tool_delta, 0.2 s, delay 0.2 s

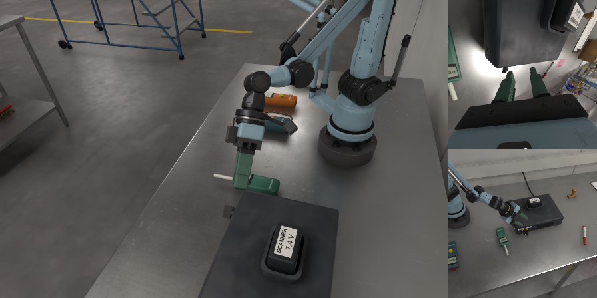R 0 498 478, -22 76 -61, 11 -60 -79, 34. Camera 1491, -5 65 76, 100 7 0

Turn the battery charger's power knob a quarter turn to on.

R488448540491498541500
